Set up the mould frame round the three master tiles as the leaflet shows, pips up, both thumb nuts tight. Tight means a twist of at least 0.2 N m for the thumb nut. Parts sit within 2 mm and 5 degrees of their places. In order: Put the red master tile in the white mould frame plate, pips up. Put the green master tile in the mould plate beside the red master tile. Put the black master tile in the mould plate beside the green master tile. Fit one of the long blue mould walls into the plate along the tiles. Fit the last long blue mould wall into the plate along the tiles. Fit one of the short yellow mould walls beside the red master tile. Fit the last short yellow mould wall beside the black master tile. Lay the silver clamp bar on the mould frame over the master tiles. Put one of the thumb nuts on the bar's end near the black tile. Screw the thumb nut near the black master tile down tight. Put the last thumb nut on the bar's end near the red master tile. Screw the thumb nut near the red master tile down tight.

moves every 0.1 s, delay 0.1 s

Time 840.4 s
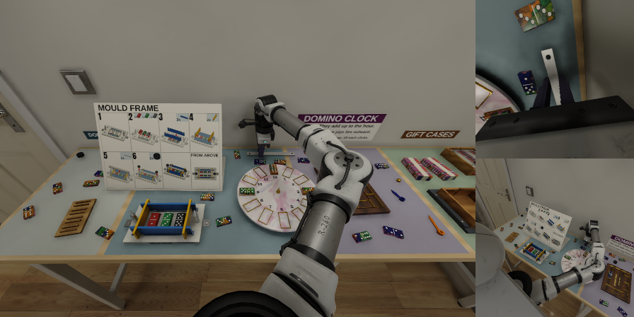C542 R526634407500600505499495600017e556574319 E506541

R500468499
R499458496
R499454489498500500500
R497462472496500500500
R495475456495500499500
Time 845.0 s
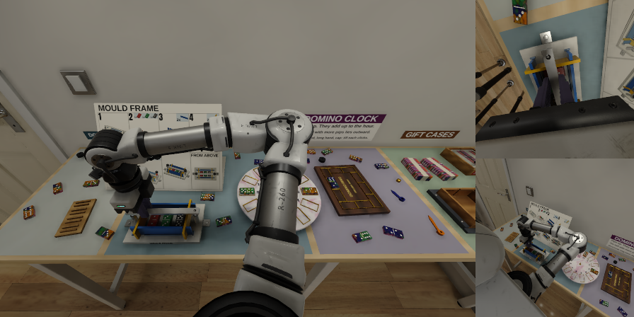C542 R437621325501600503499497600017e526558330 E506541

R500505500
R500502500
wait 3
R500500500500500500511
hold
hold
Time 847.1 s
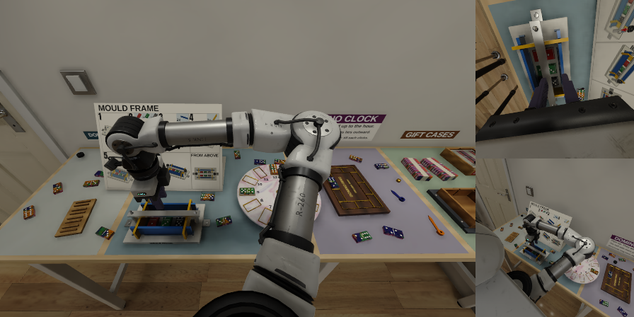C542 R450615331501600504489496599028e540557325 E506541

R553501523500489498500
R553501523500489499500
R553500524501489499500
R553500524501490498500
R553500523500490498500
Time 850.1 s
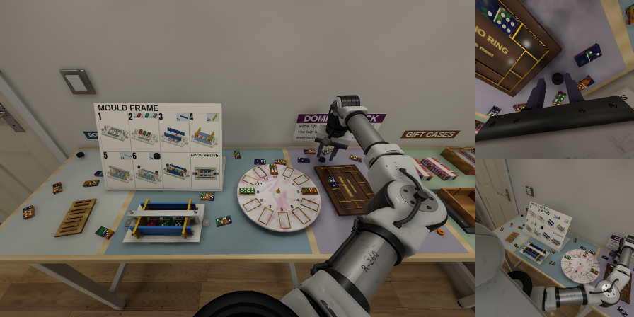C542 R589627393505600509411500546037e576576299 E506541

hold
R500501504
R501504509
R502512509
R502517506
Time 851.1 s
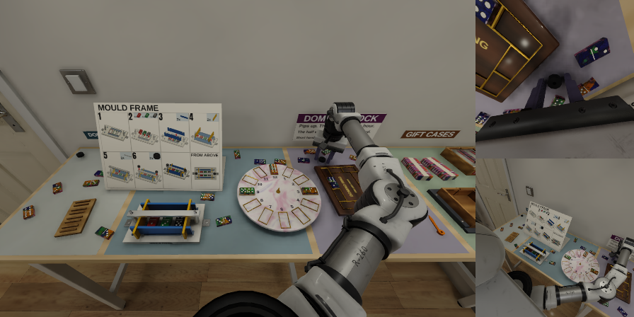C542 R590635397505599509411500546037e574580303 E506541

R500500500500500500463
hold
hold
hold
hold
hold
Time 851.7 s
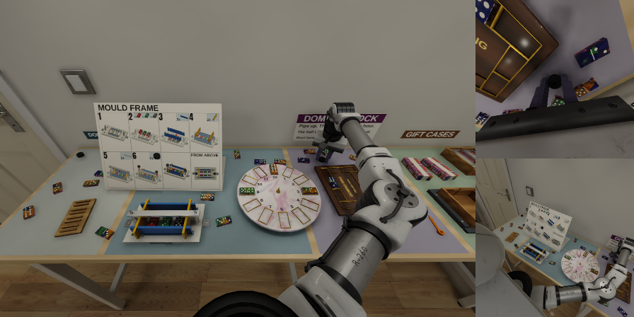C542 R590635397505599509411500545025e574580303 E506541

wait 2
R500495499
R500487499
R499477498
R498469496
R497461490
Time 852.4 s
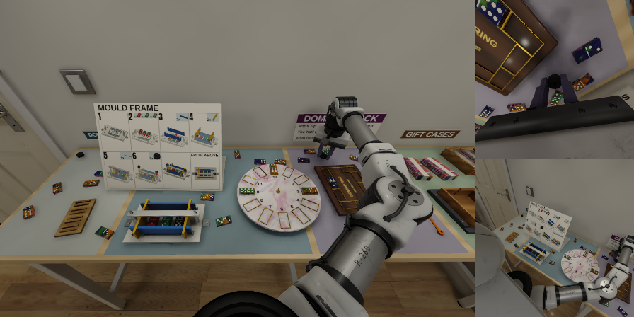C542 R589628397505599509411500545025e574577302 E506541

R496457481500498500500
R494469466500494500500
R493484453499492500500e527498454
R493494447499491501500
R492497447499491501500
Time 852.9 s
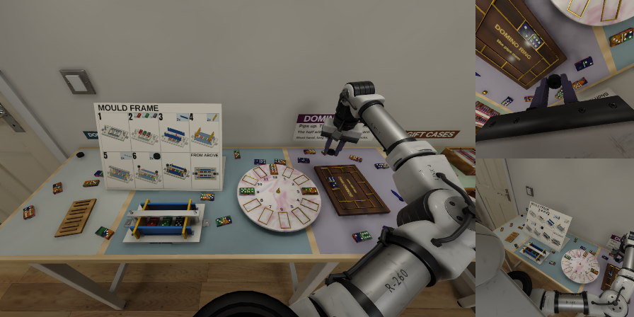C542 R586613380505599510407501538025e582570289 E506541

R492498450500492501500
R493499457500493500500
R495500469499494500500
R497500481499496501500
R499500491
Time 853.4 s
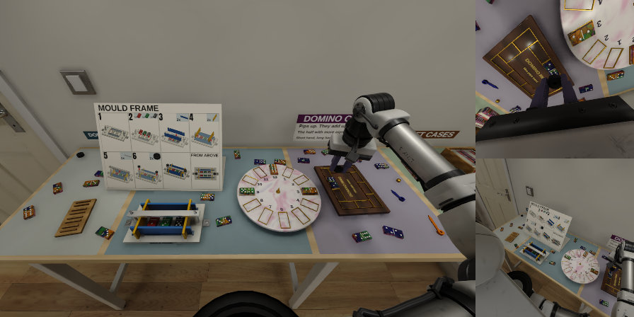C542 R583612359503599510403501526025e591571266 E506541

hold
hold
hold
B500501500
B499503500
B499507499
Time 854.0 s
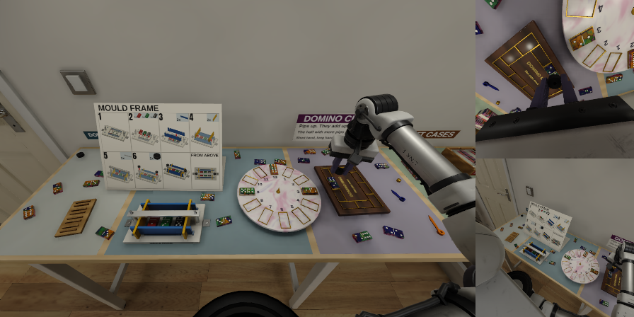C542 R583612357502599510403500525025e591572264 E506541

B498511499
B497515499
B496519499
B496522498
B496525498
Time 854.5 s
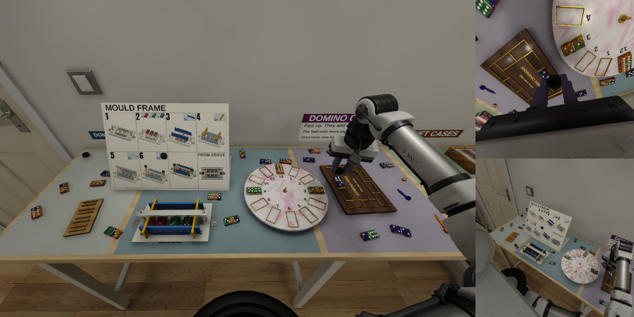C542 R583612357502599510403500525025e591572264 E506541

B495528498
B494531498
B493533497
B493536497
B493538497
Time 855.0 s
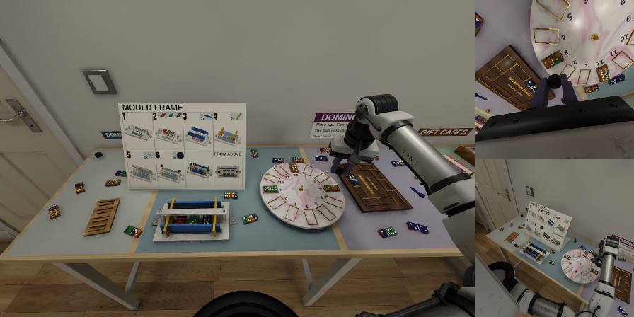C542 R583612357502599510403500525025e593572264 E506541

B493541497
B493542496
B492543496
B492544497
B491545497
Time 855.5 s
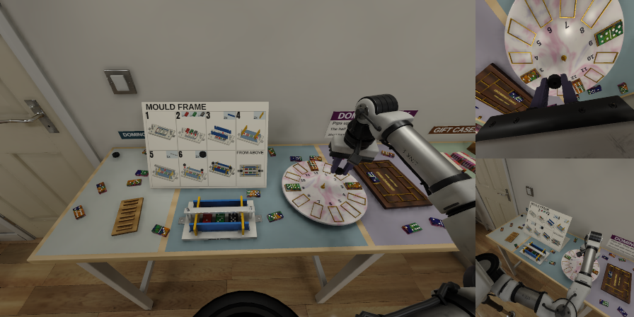C542 R583612357502599510403500525025e594572264 E506541

B491546496
B491546496
B492546496
B492545497
B492544497
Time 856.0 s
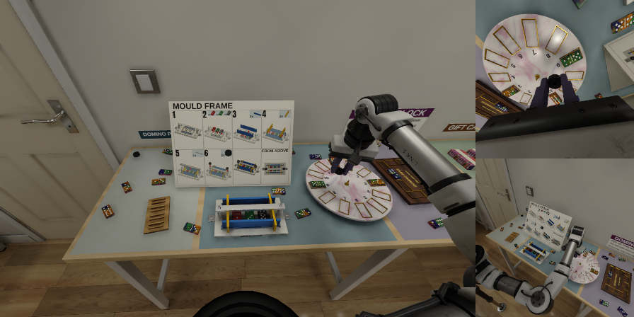C542 R583612357502599510403500525025e594572264 E506541

B492543497
B492542496
B493540496
B493538497
B493536498
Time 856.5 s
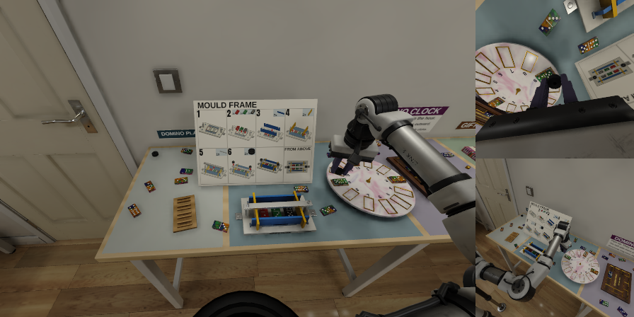C542 R583612357502599510403500525025e593572264 E506541

B494533498
B494530497
B495527497
B495525498
B496521499
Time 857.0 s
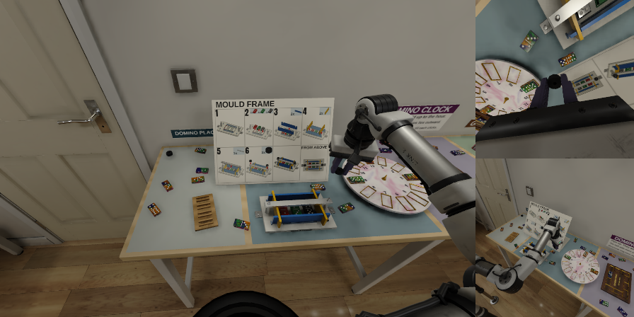C542 R583612357502599510403500525025e591572264 E506541

B497518499
B498514499
B498510499
B499506499
hold
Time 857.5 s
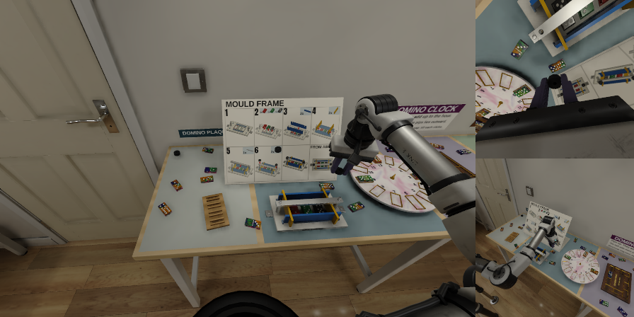C542 R583612357502599510403500525025e592572264 E506541

hold
hold
hold
hold
R499499495500499500500
R498499488
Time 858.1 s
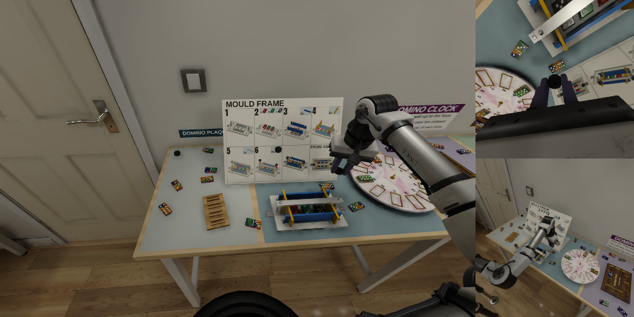C542 R583612357502599510403500525025e592572263 E506541

R497497477500497500500
R495496469500496500500
R494495464500495499500
R494496464499495499500
R496503475499497500500
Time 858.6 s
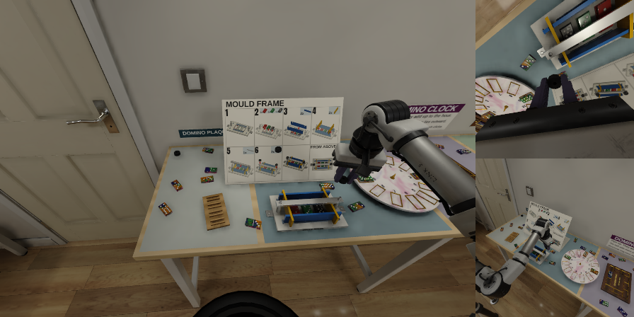C542 R581610343503599511402501518025e593572248 E506541

R499510488
R500513497
R500511500500499500500
R500507500
hold
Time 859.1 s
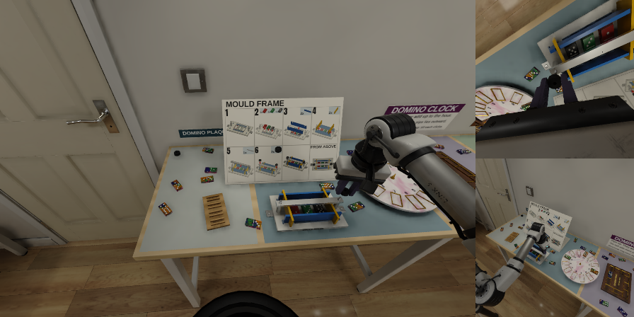C542 R580614338502599510401501516025e593574245 E506541

R500500500
hold
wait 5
R498503500
R497507499
R498509499
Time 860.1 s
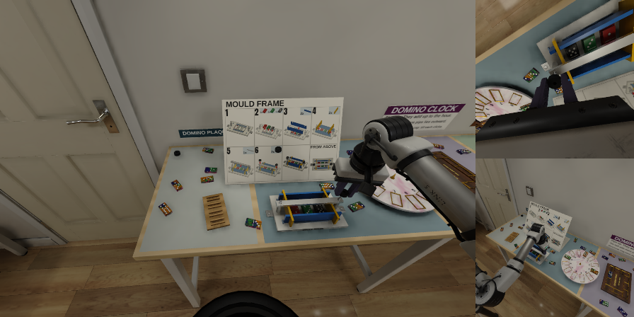C542 R579616338502599510401501516025e593575245 E506541

R500509499
R500509500
R500508500
hold
hold
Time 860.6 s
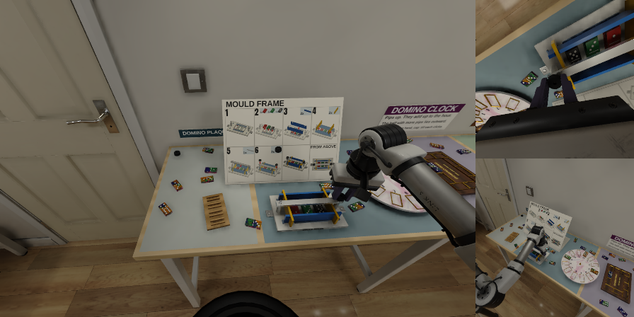C542 R579620338502599510401500516024e594577244 E506541

hold
hold
hold
R500500500499500500510
R500500500499500500509
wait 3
